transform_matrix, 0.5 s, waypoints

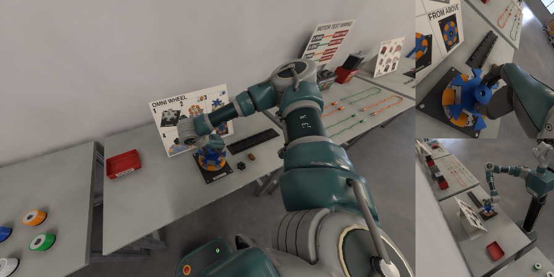R 455 -218 122, 0 0 -100, 4 -100 0, 35, tips 16 22 124, 24 73 125, 6 71 125, -10 43 56, -22 41 51. Base. Head -26 49. Camera 124 -37 651, 59 -28 -76, -43 -90 0
matrix: 0.999 0.045 0.003 0.455 0.045 -0.999 0.002 -0.218 0.003 -0.001 -1.000 0.122; gripper: 0.035; thumb: 0.016 0.022 0.124; index: 0.024 0.073 0.125; middle: 0.006 0.071 0.125; ring: -0.010 0.043 0.056; little: -0.022 0.041 0.051
base: 0.000 0.000 0.000
head: -0.447 0.860

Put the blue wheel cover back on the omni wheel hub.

matrix: 0.999 0.038 0.001 0.456 0.038 -0.999 -0.001 -0.221 0.001 0.001 -1.000 0.094; gripper: 0.020; thumb: 0.017 0.037 0.121; index: 0.023 0.065 0.124; middle: 0.006 0.065 0.123; little: -0.021 0.041 0.051
